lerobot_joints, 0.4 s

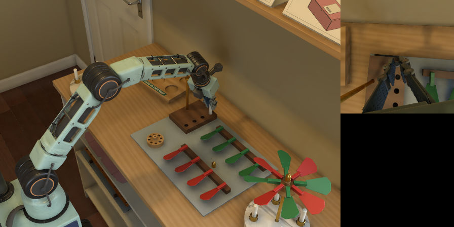R joints 2 40 2 69 9 49 -25, 738 26 940, 39 14 -91, 33 -94 0, 12. Torso joints 242. Base. Camera -91 -937 2019, 41 62 -67, 83 -56 -2
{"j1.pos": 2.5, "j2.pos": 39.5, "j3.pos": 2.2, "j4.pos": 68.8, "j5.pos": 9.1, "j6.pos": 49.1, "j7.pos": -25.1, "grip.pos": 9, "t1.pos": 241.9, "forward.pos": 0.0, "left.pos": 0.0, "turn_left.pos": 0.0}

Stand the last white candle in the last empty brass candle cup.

{"j1.pos": 2.7, "j2.pos": 34.7, "j3.pos": 2.4, "j4.pos": 68.2, "j5.pos": 8.8, "j6.pos": 55.0, "j7.pos": -25.1, "grip.pos": 0, "t1.pos": 242.0, "forward.pos": -0.1, "left.pos": 0.0, "turn_left.pos": 0.0}
